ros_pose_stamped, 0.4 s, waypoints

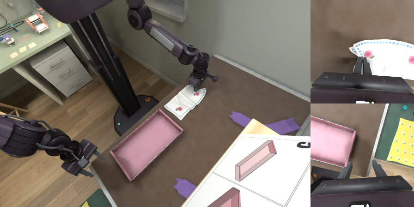R 405 -367 146, 26 0 -97, 34 -94 9, 61. L 413 270 26, 0 -2 -100, 1 -100 2, 4. Base. Camera 696 -196 736, -46 28 -84, 68 72 -14
right_pose: {position: {x: 0.4054, y: -0.3667, z: 0.1456}, orientation: {x: 0.976, y: 0.175, z: 0.128, w: 0.022}}
right_gripper: {position: 0.0606}
left_pose: {position: {x: 0.4134, y: 0.2700, z: 0.0255}, orientation: {x: 1.000, y: 0.003, z: -0.002, w: 0.012}}
left_gripper: {position: 0.0042}
base: {forward: 0.0000, left: 0.0000, turn_left: 0.000}

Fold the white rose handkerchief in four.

right_pose: {position: {x: 0.4055, y: -0.3668, z: 0.1455}, orientation: {x: 0.976, y: 0.175, z: 0.128, w: 0.022}}
left_pose: {position: {x: 0.4128, y: 0.2687, z: 0.0241}, orientation: {x: 1.000, y: 0.002, z: -0.004, w: 0.013}}
left_gripper: {position: 0.0064}
base: {forward: 0.0000, left: 0.0001, turn_left: 0.000}
